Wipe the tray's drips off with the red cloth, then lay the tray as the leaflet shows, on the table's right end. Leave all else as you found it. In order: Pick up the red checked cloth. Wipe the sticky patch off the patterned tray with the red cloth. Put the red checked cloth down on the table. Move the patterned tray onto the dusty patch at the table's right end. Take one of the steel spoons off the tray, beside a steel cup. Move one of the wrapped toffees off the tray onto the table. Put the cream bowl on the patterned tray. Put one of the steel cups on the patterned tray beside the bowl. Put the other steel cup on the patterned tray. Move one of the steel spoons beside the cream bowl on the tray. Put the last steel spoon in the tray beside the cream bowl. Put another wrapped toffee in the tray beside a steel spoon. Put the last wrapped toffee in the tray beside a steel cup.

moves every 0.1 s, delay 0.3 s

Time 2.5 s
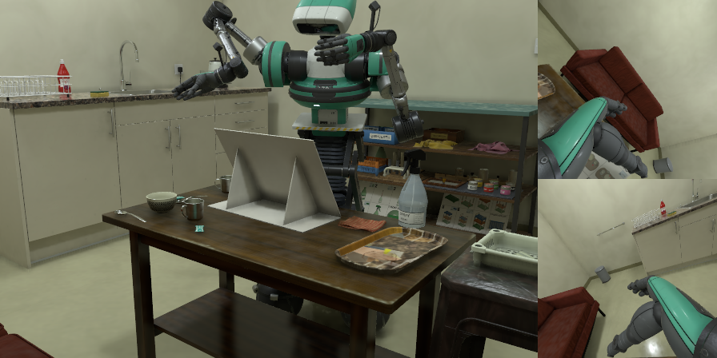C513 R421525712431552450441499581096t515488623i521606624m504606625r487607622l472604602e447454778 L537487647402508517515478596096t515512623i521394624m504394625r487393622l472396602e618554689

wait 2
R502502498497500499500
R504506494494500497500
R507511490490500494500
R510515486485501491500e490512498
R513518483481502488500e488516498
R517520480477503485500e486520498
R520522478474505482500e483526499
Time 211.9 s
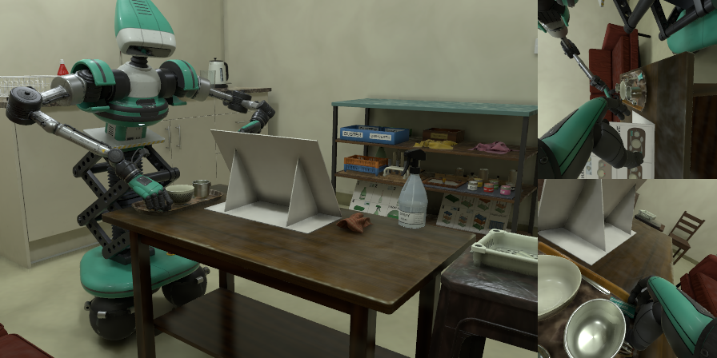C513 R413616644520596519585493448015t517525606i517567608m506544568r490542559l478540554e306532651 L478584724519574436596500529070t515496625i524411626m506411626r490460566l478461559e464542837

R499479491499501499500i500500499m500500504r500498503l501499503
R494476486497502497500m500500505r500498504l501498503
R488475483495503495500l501498503
R479475478493504493500m500500503r500500502l500500502
R473477476491506492500r500500502l500500502
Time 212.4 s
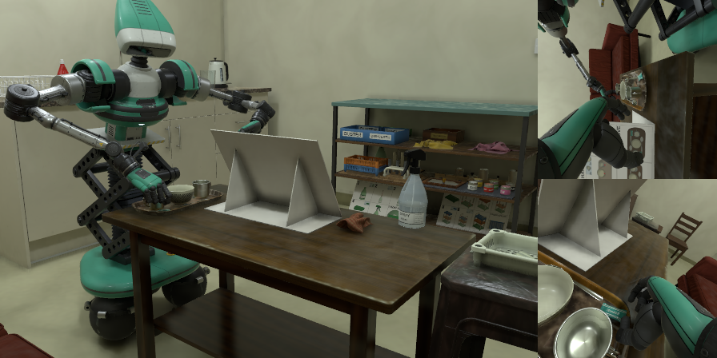C513 R412608640521596518584492447016t517525606i517569608m506544570r490541561l479540555e305529651 L478584724519574436596500529070t515496625i524411626m506411626r490460566l478461559e464542837

R469481475490507491500r500500502
R469485477490506490500r500500502l500500502
R469488478490506490500e475493519 Le500500501
R470489478490506491500
R471488479490506491500
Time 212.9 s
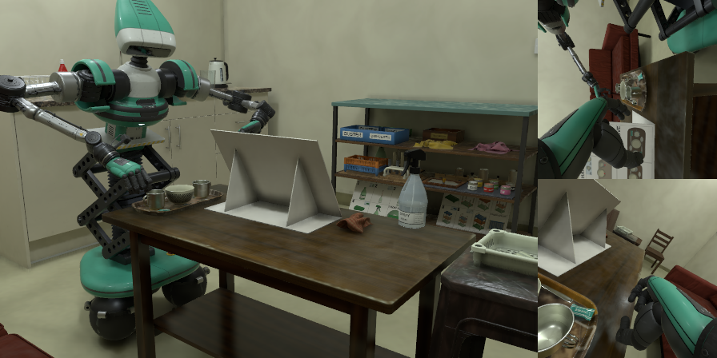C513 R401597628535594501577472442016t517525606i517569608m506544574r490540565l479538559e292523658 L478584724519574436596500529070t515496625i524411626m506411626r490460566l478461559e464542837

R471490480491506491500
R473490481491506491500
R478492484492505492500
R484494488494503494500
R491496493497502497500
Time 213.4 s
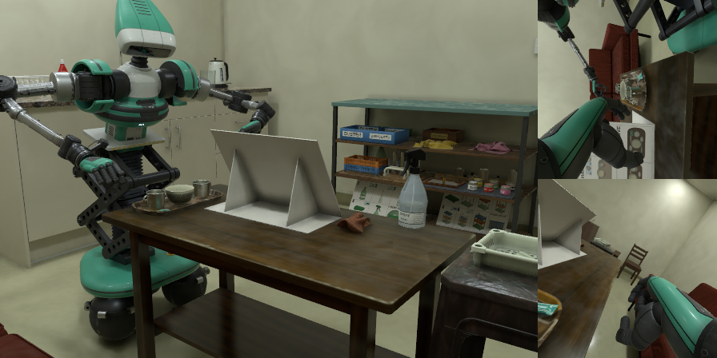C513 R386591616549585481564450441016t517525606i517569608m506544574r490540566l479539560e279523669 L478584724519574436596500529070t515496625i524411626m506411626r490460566l478461559e465543837

hold
hold
R500500500
hold
hold
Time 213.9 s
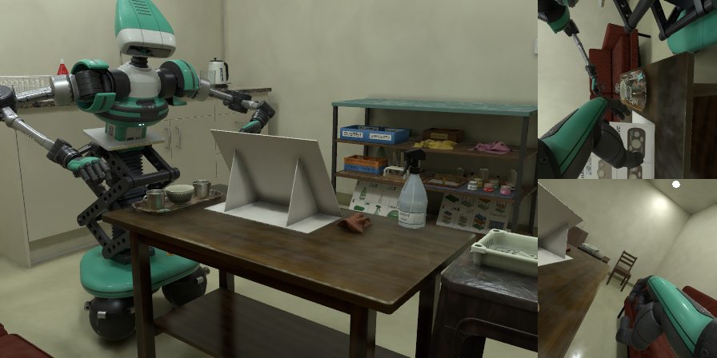C513 R380588611553580472558442442016t517525606i517569608m506544574r490540566l479539560e273531677 L478584724519574436596500529070t515496625i524411626m506411626r490460566l478461559e464543837

hold
hold
hold
hold
hold
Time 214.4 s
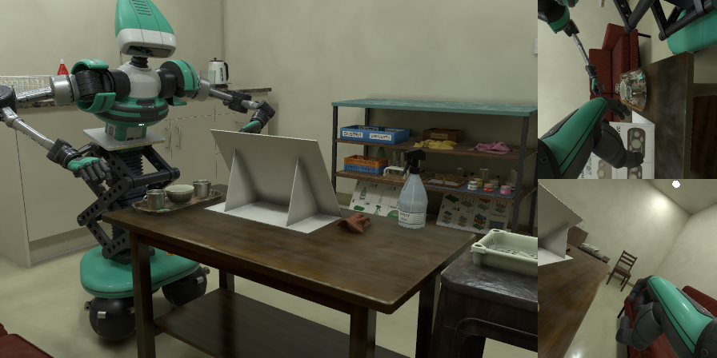C513 R380588611553580472558442442016t517525606i517569608m506544574r490540566l479539560e273531677 L478584724519574436596500529070t515496625i524411626m506411626r490460566l478461559e465543837

hold
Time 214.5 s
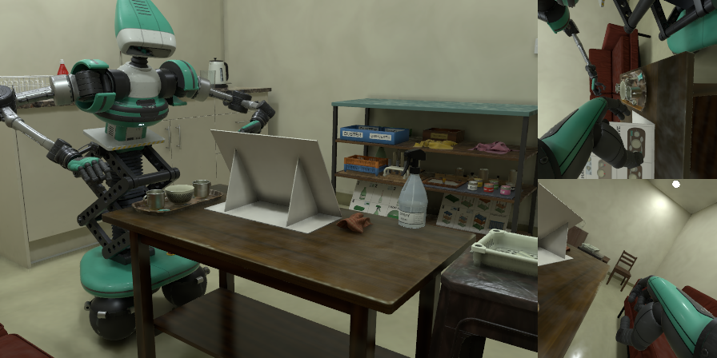C513 R380588611553580472558442442016t517525606i517569608m506544574r490540566l479539560e273531677 L478584724519574436596500529070t515496625i524411626m506411626r490460566l478461559e465543837

hold
hold
hold
hold
hold
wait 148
done
